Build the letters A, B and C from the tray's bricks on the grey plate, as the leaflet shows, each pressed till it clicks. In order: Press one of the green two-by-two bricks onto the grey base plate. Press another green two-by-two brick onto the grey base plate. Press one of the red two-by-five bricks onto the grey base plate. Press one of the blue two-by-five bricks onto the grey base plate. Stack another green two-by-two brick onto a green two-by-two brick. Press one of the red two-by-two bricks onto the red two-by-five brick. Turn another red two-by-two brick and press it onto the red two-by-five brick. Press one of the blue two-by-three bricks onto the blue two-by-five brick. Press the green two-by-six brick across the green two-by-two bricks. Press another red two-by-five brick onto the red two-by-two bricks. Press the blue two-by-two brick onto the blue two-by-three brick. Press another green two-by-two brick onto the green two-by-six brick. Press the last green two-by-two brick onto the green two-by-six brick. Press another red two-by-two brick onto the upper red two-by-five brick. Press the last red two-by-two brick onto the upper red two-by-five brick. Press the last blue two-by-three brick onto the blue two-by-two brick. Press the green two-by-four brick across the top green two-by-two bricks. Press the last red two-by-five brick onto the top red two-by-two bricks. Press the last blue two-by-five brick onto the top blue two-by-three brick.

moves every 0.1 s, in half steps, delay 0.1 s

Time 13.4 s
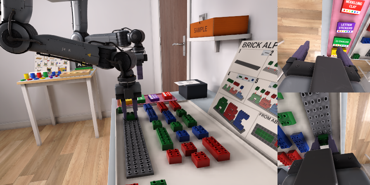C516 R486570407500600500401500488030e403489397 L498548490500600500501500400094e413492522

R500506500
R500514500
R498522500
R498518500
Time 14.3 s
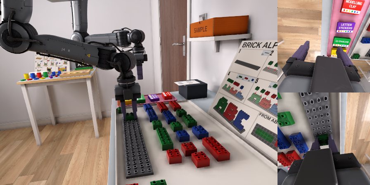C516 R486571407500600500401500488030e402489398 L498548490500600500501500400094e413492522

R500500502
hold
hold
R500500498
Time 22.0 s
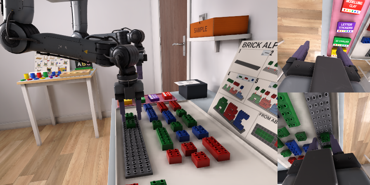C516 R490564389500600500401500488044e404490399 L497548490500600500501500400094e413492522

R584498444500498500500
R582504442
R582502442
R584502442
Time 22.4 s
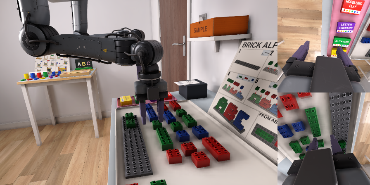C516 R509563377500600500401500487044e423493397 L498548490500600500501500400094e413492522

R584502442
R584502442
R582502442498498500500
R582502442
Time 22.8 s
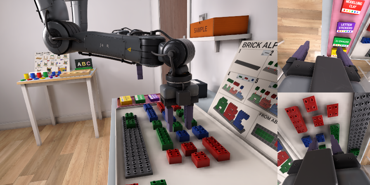C516 R527564364500600501401500487044e444492392 L498548490500600500501500400094e413492522

R578502445
R560508459500500498500
R536514476
R513512490
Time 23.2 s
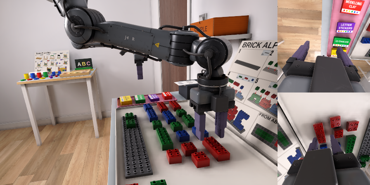C516 R543564353500600500401500486044e464486385 L498548490500600500501500400094e413492522

hold
hold
hold
R500520500
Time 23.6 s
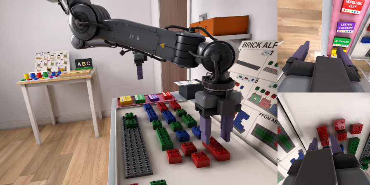C516 R546566351500600500401500486044e466484384 L498548490500600500501500400094e413492522

R502536502
R502532502
R502518500
R500508498
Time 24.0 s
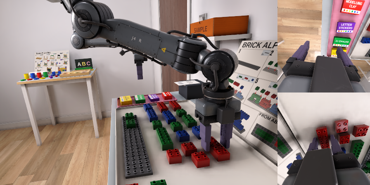C516 R546572351500600500401500486044e469483383 L498548490500600500501500400094e413492522

hold
hold
R498502502500500500472
hold
R500500500
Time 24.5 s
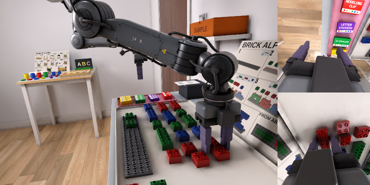C516 R546573351500600500401500486044e469482383 L498548490500600500501500400094e413492522

hold
hold
hold
hold
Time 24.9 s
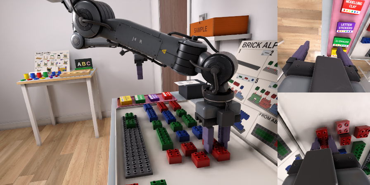C516 R546573351500600500401500486030e469482383 L498548490500600500501500400094e413492522

hold
R498480500
R490460503
R463454514
R435458527
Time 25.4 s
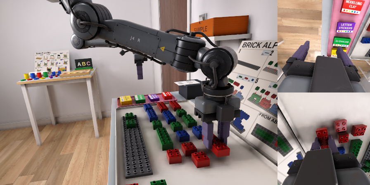C516 R546569351500600500401500486030e466484384 L498548490500600500501500400094e413492522

R413480536
R404500539
R402510539
R402512539
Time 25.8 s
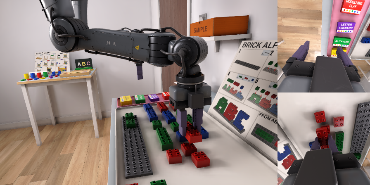C516 R528563358501600500401500486030e445492391 L498548490500600500501500400094e413492522

R402510539500502502500
R402510539
R404512539
R410514538
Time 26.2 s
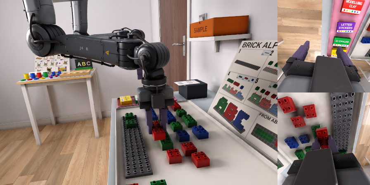C516 R506565367500600500401500487030e424493398 L498548490500600500501500400094e413492522

R431518528
R456520517e462488522
R483512506e483494510
R496504500e494498503
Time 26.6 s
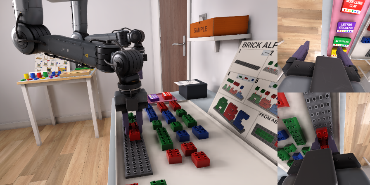C516 R490569374500600500401500487030e410490404 L498548490500600500501500400094e413492522

hold
hold
R500506500500502500500
R500510500
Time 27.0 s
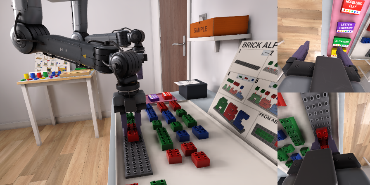C516 R490569374500600500401500487030e409490404 L498548490500600500501500400094e413492522

R498506500
R494504501
R500504502502500500500
R506504501
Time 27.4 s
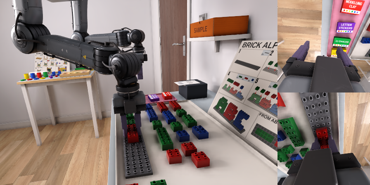C516 R490570374500600499401500488030e409490405 L498548490500600500501500400094e413492522

R504506500
R500510500
R496522502
R492534503
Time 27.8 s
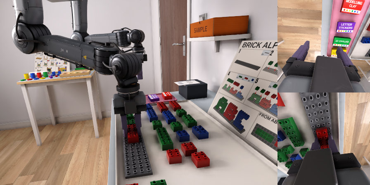C516 R490570374500600500401500488030e410490405 L498548490500600500501500400094e413492522

R492534503
hold
hold
R496516502
R498504500500500500514
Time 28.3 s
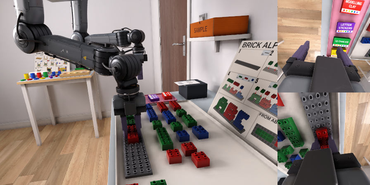C516 R490571374500600500401500488030e410490406 L498548490500600500501500400094e413492522

R500502500
R500500500
hold
hold
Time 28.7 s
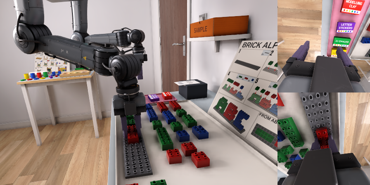C516 R490571374500600500401500488030e410490406 L498548490500600500501500400094e413492522

hold
hold
hold
R500484500
R502468504
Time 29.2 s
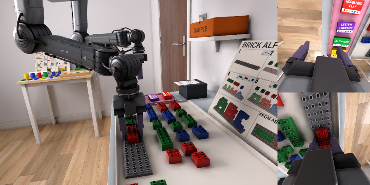C516 R490571374500600500401500488044e410490406 L498548490500600500501500400094e413492522

R513462525
R526466551
R534482571
R537496580
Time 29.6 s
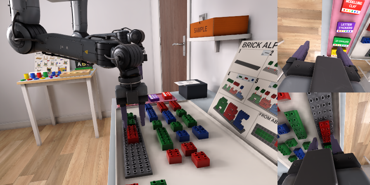C516 R492565378501600500401501488044e408490401 L498548490500600500501500400094e413492522

R539502582
R542504584
R541504582
R539504578
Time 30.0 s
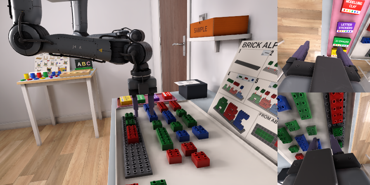C516 R500563395500600500401500488044e414492396 L498548490500600500501500400094e413492522

R529510557
R516514534
R506510515
R500504504
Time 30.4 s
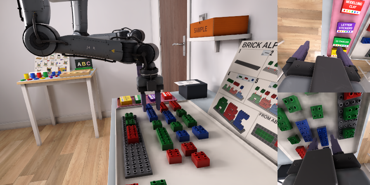C516 R508566410500600500401500488044e422493398 L498548490500600500501500400094e413492522

hold
hold
R500518500
R500534500
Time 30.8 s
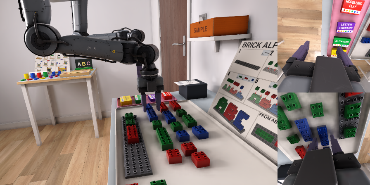C516 R508566411500600500401500488044e422493399 L498548490500600500501500400094e413492522

R500532500
R500520500e504500502
hold
R500502498
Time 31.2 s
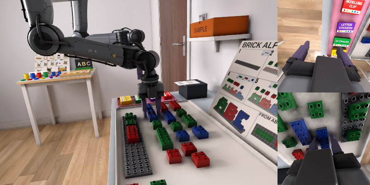C516 R508572411500600500401500488044e423493402 L498548490500600500501500400094e413492522

R500500500500500500500
R500500502500500500472
R500500500
hold
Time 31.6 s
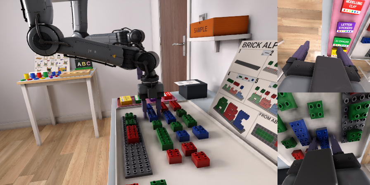C516 R508573411500600500401500488044e423493401 L498548490500600500501500400094e413492522

hold
hold
hold
hold
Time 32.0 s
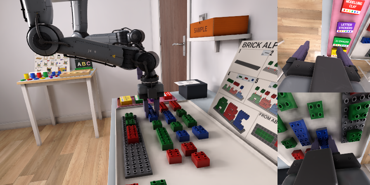C516 R508573411500600500401500488030e423493401 L498548490500600500501500400094e413492522

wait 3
R500482496
R497464488
R491460459
R484464429
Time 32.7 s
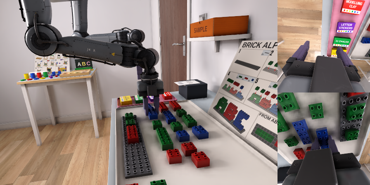C516 R507569410501600500401501488030e422493399 L498548490500600500501500400094e413492522

R480478412
R479492406
R479498406
R479498404
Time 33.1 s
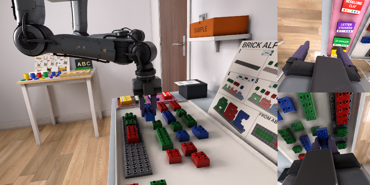C516 R503563392500600501401500488030e416492397 L498548490500600500501500400094e413492522

R477498402
R477498402
R479498404
R479500406
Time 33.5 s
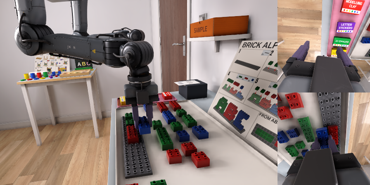C516 R498563370500600501401501488030e415492400 L498548490500600500501500400094e413492522

R480508408
R482516413
R487526441
R495532472
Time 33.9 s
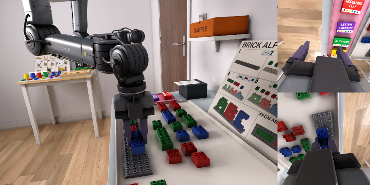C516 R494565349500600501401500488030e422493401 L498548490500600500501500400094e413492522

R497522492
hold
hold
hold
